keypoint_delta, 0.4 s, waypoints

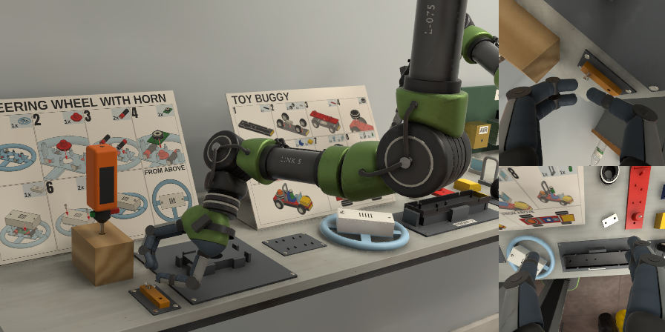R 406 331 1513, -9 99 12, 81 0 59, 126, tips 0 -75 146, 12 74 147, -12 74 147. L -126 489 993, -73 64 -23, 64 53 -56, 11, tips 0 15 130, 12 -14 130, -12 -13 130. Base. Camera 524, 2 28 96, 100 -7 0

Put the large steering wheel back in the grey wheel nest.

R500500500500500500500500500 L511448507502502502502502502t500500500i500500500m500500500
